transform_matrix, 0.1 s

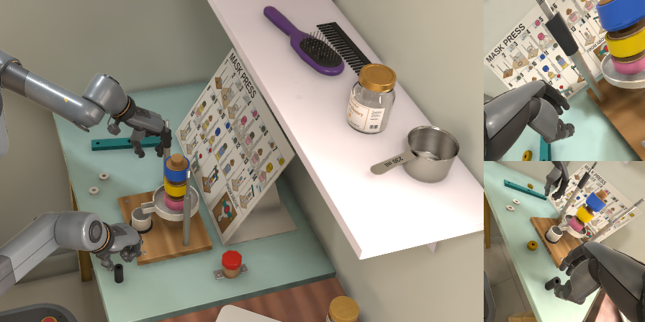R 311 -162 63, -1 0 -100, 87 50 0, 29, tips 16 24 123, 26 70 125, 6 70 124, -13 40 67. L 458 141 81, 0 0 -100, -100 0 0, 28, tips 16 -25 123, 26 -69 125, 6 -69 125, -13 -40 67. Base. Camera 139 -1202 1350, 29 67 -68, 94 -32 8
right matrix: -0.500 0.866 -0.007 0.311 0.866 0.500 0.004 -0.162 0.006 -0.004 -1.000 0.063; gripper: 0.029; thumb: 0.016 0.024 0.123; index: 0.026 0.070 0.125; middle: 0.006 0.070 0.124; ring: -0.013 0.040 0.067
left matrix: 0.001 -1.000 0.002 0.458 -1.000 -0.001 -0.002 0.141 0.002 -0.002 -1.000 0.081; gripper: 0.028; thumb: 0.016 -0.025 0.123; index: 0.026 -0.069 0.125; middle: 0.006 -0.069 0.125; ring: -0.013 -0.040 0.067
base: 0.000 0.000 0.000

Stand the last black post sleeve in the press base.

right matrix: -0.500 0.866 -0.007 0.311 0.866 0.500 0.004 -0.162 0.006 -0.004 -1.000 0.056; index: 0.025 0.069 0.124
left matrix: 0.001 -1.000 0.003 0.458 -1.000 -0.001 -0.002 0.141 0.002 -0.003 -1.000 0.082; ring: -0.013 -0.041 0.066
